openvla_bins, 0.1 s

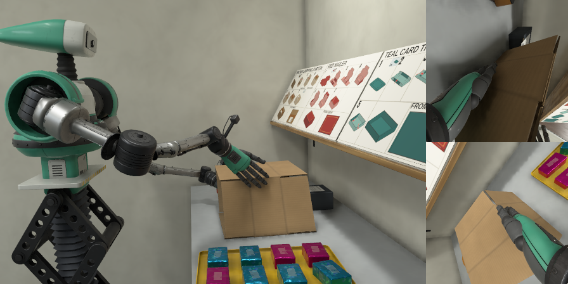R 124 75 1316, 28 19 94, 70 63 -34, 30, tips 55 103 75, 27 143 96, 4 153 102, -18 147 94, -40 121 88. L 118 188 1486, 40 -15 -91, -66 -73 -17, 29, tips 55 -104 74, 27 -144 97, 5 -154 102, -18 -142 100, -39 -121 88. Base. Camera 503, -6 -99 -14

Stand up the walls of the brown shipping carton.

129 126 113 128 128 128 79 128 128 128 128 128 128 128 128 128 128 127 129 128 129 127 129 130 125 142 127 130 78 128 128 128 128 128 128 128 128 128 128 128 128 128 128 128 128 128 128
